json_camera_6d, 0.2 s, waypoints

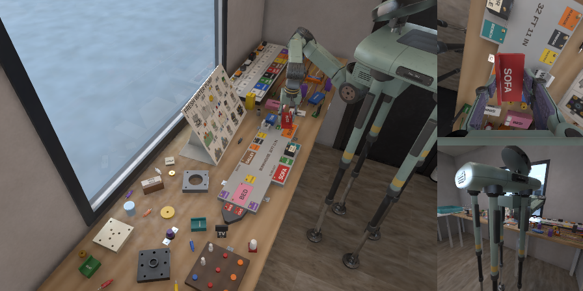R 317 -130 1453, 1 72 69, -99 -7 8, 47. Base. Camera 1814, 0 -73 -69
{"arm": {"position": [0.317, -0.130, 1.453], "rotation": [-0.106, 0.689, -0.717, -0.994, -0.069, 0.081], "gripper": 0.047}, "base": [0.000, 0.000, 0.000]}

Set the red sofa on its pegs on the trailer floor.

{"arm": {"position": [0.282, -0.009, 1.327], "rotation": [-0.364, 0.639, -0.678, -0.932, -0.247, 0.267], "gripper": 0.039}, "base": [0.000, 0.000, 0.000]}
